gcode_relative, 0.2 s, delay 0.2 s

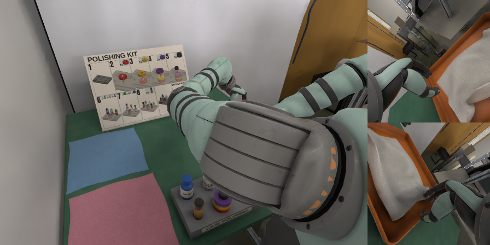R 450 54 36, -2 1 -100, 79 -61 -3, 31, tips 8 17 101, 22 62 108, 3 60 106. L 649 158 77, 0 0 -100, -52 85 0, 36, tips 13 -16 104, 18 -64 105, 3 -64 105. Base. Camera -117 299 532, 81 8 -58, 10 -99 0

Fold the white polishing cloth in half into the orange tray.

T1 G91 G1 X4.7 Y-3.4 Z0.2 A-0.2 B-0.3 C-5.4 S43.6
T1 M100 (thumb) 0.9 1.2 0.4
T1 M100 (index) -1.1 -0.3 -0.4
T2 G91 G1 X1.2 Y-1.6 Z-9.3 A0.1 B-0.1 C-0.2 S35.9
